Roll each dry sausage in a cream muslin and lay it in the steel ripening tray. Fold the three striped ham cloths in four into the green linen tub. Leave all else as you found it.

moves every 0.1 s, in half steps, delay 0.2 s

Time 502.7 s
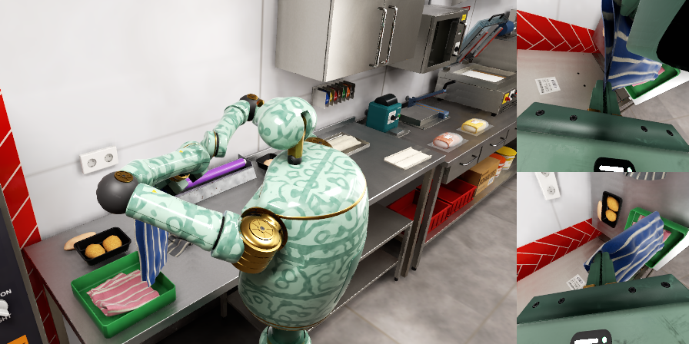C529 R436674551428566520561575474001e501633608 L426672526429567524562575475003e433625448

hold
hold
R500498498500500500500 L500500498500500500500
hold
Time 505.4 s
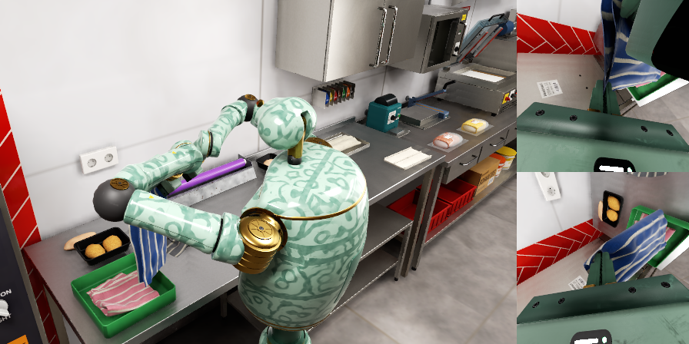C529 R432673551429567521561574471001e499633606 L420671526430567526561574472003e432628445

R474494499498506500500 L467498501498508498500
R472494498498506500500 L467498501498508498500
R472496498500506500500 L465498503498508500500
R472496498500506498500 L465496503498508500500
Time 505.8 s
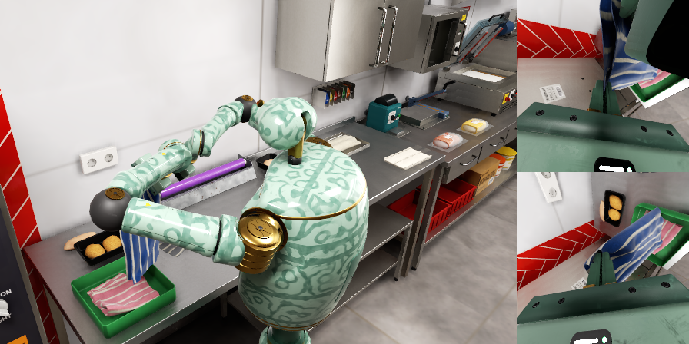C529 R427672551430567523560573468001e496633603 L414671527432568528560573468003e431631442

R470494498498508498500 L463496502500508498500
R470492498498508500500 L463496502500508498500
R470494498498508502500 L462496504498510500500
R470494498498506500500 L462496504498510500500
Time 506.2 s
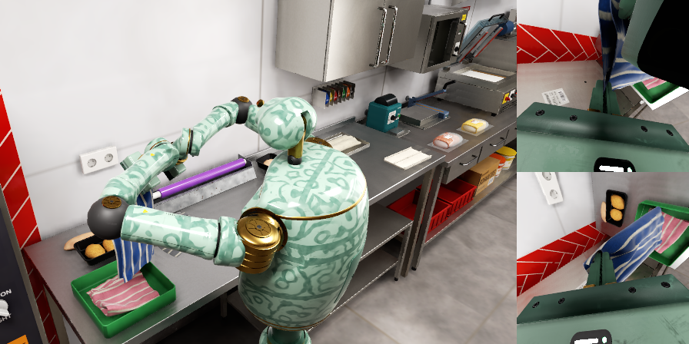C529 R420671550432568526559572464001e493633599 L406670527434568531559573464003e430635439

R467494499498506500500 L460496504498510500500
R467494499498508500500 L460496504498508500500
R468494497498508500500 L462494504498508498500
R470492498498508500500 L464494505500510498500
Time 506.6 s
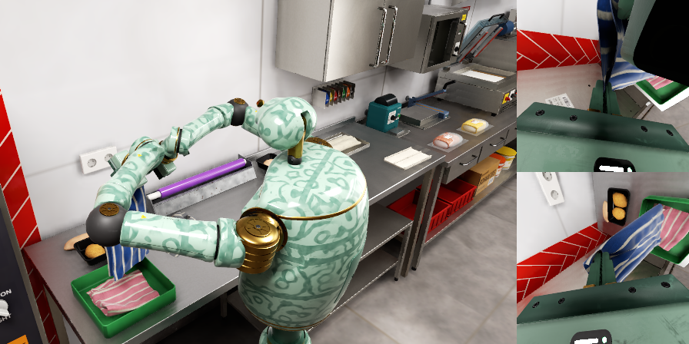C529 R415670550433569528557572460001e490633595 L399670528436569534557572460003e429638437

R469494500498508500500 L464494505500510500500
R469494500496508499500 L464494505498508500500
R471494500496508499500 L464494505498508500500
R471494500498508500500 L466496507498508500500
